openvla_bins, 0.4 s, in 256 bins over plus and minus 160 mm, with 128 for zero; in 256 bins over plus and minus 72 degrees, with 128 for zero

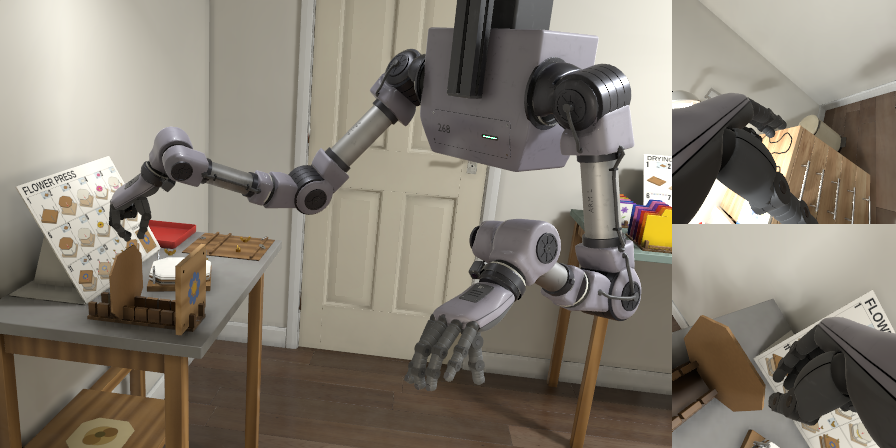R -450 22 1379, -3 87 49, -98 6 -17, 12, tips 15 34 124, 22 60 125, 5 60 125, -11 40 66, -27 37 59. L 155 209 852, -15 99 -1, 83 13 55, 96, tips 15 12 123, 26 -105 124, 5 -106 125, -16 -106 122, -40 -102 103. Base. Camera 606, 6 -96 -28

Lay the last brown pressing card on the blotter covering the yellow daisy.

125 139 100 108 152 138 31 128 128 128 128 128 128 128 128 128 128 128 128 128 128 128 128 128 128 128 128 128 255 128 128 128 128 128 128 128 128 128 128 128 128 128 128 128 128 128 128
